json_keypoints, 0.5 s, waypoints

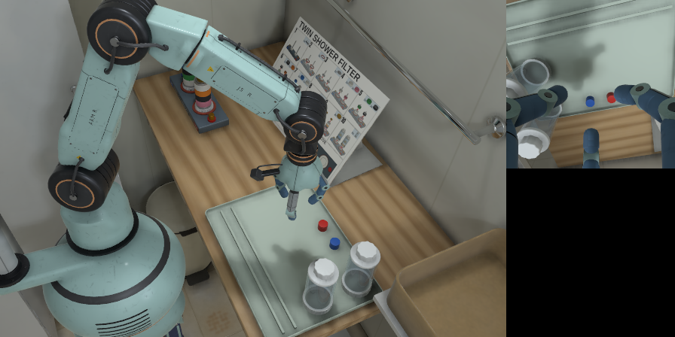R -191 -420 1064, 0 -1 -100, 81 -59 1, 54, tips 0 -35 146, 31 18 146, -30 18 146. Base. Camera -811 -107 1950, 63 -22 -75, -32 -95 1
{"arm": {"points": [-191.2, -419.1, 1184.4, -220.8, -398.1, 1064.1, -160.5, -441.7, 1064.6], "thumb": [0.0, -34.9, 146.3], "index": [30.8, 17.6, 146.0], "middle": [-30.0, 18.2, 146.0]}, "base": [0.0, 0.0, 0.000]}

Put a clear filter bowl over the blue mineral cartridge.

{"arm": {"points": [-327.7, -431.7, 1158.0, -363.7, -420.4, 1038.2, -293.1, -444.0, 1037.9], "index": [30.7, 17.6, 146.1], "middle": [-30.0, 18.5, 146.0]}, "base": [-0.1, 0.0, 0.000]}
